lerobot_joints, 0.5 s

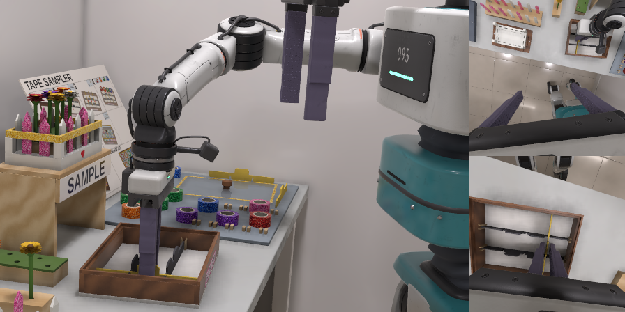R joints 91 9 -109 71 97 -73 -106, 518 -26 30, 1 0 -100, 23 97 0, 13. L joints 136 46 -102 112 -52 99 -114, 345 188 336, 0 0 -100, 0 -100 0, 128. Torso joints 399. Camera 557 1064 458, -15 -97 -21, -99 14 6
{"right_j1.pos": 91.5, "right_j2.pos": 8.5, "right_j3.pos": -108.9, "right_j4.pos": 70.9, "right_j5.pos": 97.5, "right_j6.pos": -72.6, "right_j7.pos": -105.7, "right_grip.pos": 10, "left_j1.pos": 136.5, "left_j2.pos": 46.0, "left_j3.pos": -101.6, "left_j4.pos": 112.3, "left_j5.pos": -52.1, "left_j6.pos": 98.7, "left_j7.pos": -113.9, "left_grip.pos": 100, "t1.pos": 399.1}

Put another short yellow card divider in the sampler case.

{"right_j1.pos": 98.7, "right_j2.pos": 18.0, "right_j3.pos": -108.7, "right_j4.pos": 84.7, "right_j5.pos": 99.7, "right_j6.pos": -74.8, "right_j7.pos": -95.2, "right_grip.pos": 10, "left_j1.pos": 136.4, "left_j2.pos": 46.0, "left_j3.pos": -101.7, "left_j4.pos": 112.4, "left_j5.pos": -52.1, "left_j6.pos": 98.6, "left_j7.pos": -113.9, "left_grip.pos": 100, "t1.pos": 399.8}
